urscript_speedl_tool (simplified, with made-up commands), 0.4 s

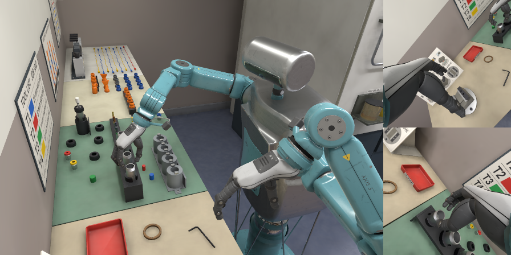R -187 606 753, 0 100 0, -81 0 -59, 35, tips 15 22 124, 24 72 125, 6 73 125. L 128 423 394, 0 100 0, 99 0 17, 96, tips 15 12 123, 21 -106 124, 4 -106 125. Base. Camera 1604, 2 52 85, 100 -4 0

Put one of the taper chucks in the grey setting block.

right: speedl(in_tool([0.002, 0.001, 0.023, 0.00, 0.00, 0.00]), a=5)
right: rq_move(152)
right: set_thumb([0.000, 0.000, 0.000])
right: set_index([0.000, 0.000, 0.000])
right: set_middle([0.000, 0.000, 0.000])
left: speedl(in_tool([0.000, 0.000, 0.000, 0.00, 0.00, 0.00]), a=5)
left: rq_move(0)
left: set_thumb([0.000, 0.000, 0.000])
left: set_index([0.000, 0.000, 0.000])
left: set_middle([0.000, 0.000, 0.000])
set_base([0.000, 0.000, 0.000])
